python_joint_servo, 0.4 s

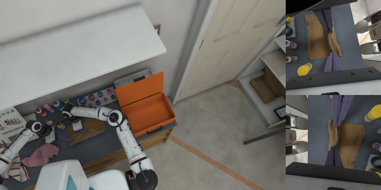R joints 89 -1 -108 57 113 -83 -35, 463 19 58, -27 1 -96, 96 -1 -27, 3. L joints 84 37 -101 82 113 -72 -50, 462 130 55, -24 -35 -91, -97 1 25, 2. Torso joints 351. Base. Camera 63 -234 1281, 38 -15 -91, -38 -93 -1
right.servo_j([1.553, -0.026, -1.884, 0.987, 1.969, -1.454, -0.609])
right.gripper.move(0.003)
left.servo_j([1.472, 0.650, -1.757, 1.433, 1.974, -1.260, -0.869])
left.gripper.move(0.002)
torso.move(0.351)
base.move(0.000, 0.000, 0.000)

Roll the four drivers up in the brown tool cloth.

right.servo_j([1.501, -0.098, -1.877, 0.790, 1.990, -1.527, -0.718])
left.servo_j([1.446, 0.596, -1.752, 1.327, 1.998, -1.298, -0.914])
left.gripper.move(0.003)
